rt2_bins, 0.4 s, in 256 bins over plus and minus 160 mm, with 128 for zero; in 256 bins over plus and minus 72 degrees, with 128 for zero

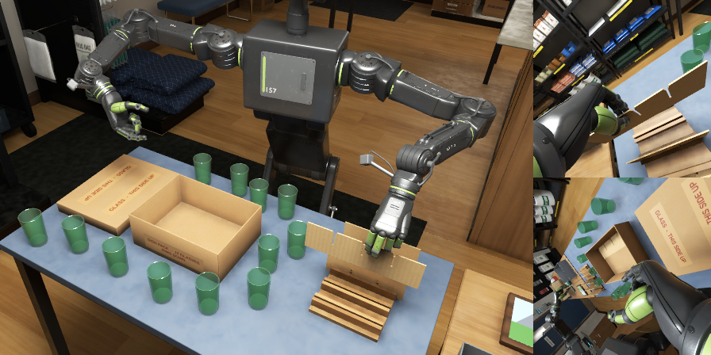R 370 -339 298, 0 100 0, 33 0 -94, 43, tips 15 7 125, 15 87 125, 6 44 75, -10 40 66, -22 39 59. L 536 351 206, 6 -5 -100, -99 15 -6, 0, tips 15 -39 124, 24 -53 125, 6 -53 125, -10 -43 56, -22 -42 51. Base. Camera 1361 344 981, -77 -24 -60, -32 95 3

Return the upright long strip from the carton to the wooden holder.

0 128 128 128 128 128 128 142 128 128 128 128 128 128 128 128 128 128 128 128 128 128 128 129 133 84 128 128 128 255 128 128 128 128 128 128 128 128 128 128 128 128 128 128 128 128 128 128
